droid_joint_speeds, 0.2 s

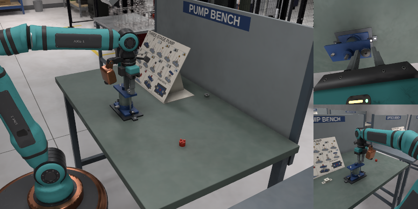R joints 17 -20 116 0 84 163, 435 -112 133, 0 0 -100, 0 -100 0, 36. Camera -152 -1163 694, 51 72 -47, 82 -57 0

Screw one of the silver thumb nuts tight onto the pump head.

[-0.01, 0.00, 0.00, -0.01, 0.00, -2.04, 0.67]
